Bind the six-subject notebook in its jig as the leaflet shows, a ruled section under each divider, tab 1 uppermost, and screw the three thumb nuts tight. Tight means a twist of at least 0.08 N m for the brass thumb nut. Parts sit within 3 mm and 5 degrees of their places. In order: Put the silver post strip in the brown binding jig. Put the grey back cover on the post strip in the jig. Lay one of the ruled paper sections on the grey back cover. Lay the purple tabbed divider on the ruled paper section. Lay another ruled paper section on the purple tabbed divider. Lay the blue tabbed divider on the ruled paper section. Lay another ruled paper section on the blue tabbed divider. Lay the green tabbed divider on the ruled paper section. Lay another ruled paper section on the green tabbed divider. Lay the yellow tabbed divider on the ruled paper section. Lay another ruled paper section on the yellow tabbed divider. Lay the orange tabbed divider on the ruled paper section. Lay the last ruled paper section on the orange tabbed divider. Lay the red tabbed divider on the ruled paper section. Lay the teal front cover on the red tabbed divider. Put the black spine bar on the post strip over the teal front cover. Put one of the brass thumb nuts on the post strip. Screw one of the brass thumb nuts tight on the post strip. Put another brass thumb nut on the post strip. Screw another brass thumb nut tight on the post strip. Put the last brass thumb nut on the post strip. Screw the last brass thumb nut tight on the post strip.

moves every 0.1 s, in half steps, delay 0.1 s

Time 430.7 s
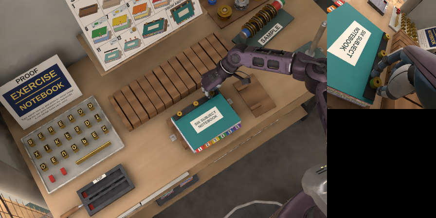C567 R519829399499600499408498461000t502529604i524547605m506538558r492535552l482534547e595768381

Ri495491496
hold
Rt510508498i496490496
Rt511509497i496490495
Rt511510496i496489495
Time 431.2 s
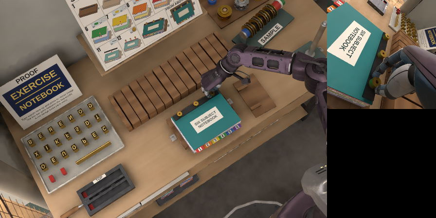C567 R518829399499600499408498461001t505529604i520548605m506538558r492535552l482534547e595768381

Ri497489495
Rt510512496i497488495
hold
Rt504499500i498501500
Rt503496500i499504500
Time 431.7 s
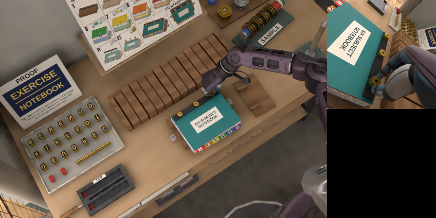C567 R519829399499600499408498461004t511526604i513549605m506538558r492535552l482534547e595768381

Rt502495500i499505500
Rt500496500i501504500
Rt494499500i506501500
Rt489503500i510498500
Rt488506500i511495500
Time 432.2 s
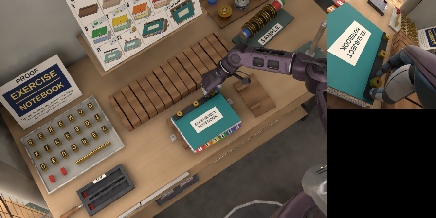C567 R519829399499600499408498461012t510521604i517554605m506538558r492535552l482534547e595768381

Rt493507499i506494499
Rt502509499i500491498
Rt508512498i494488496
Rt510512498i493487496
Rt511507499i495490497
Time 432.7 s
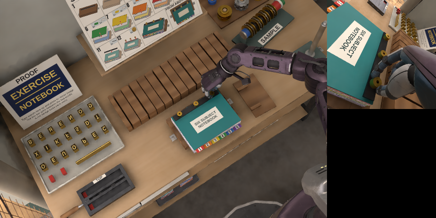C567 R519829399499600499408498461000t503530604i523546604m506538558r492535552l482534547e595768381

Ri496491497
Rt511508498i496491496
Rt511509497
Ri496489495
Rt511511496
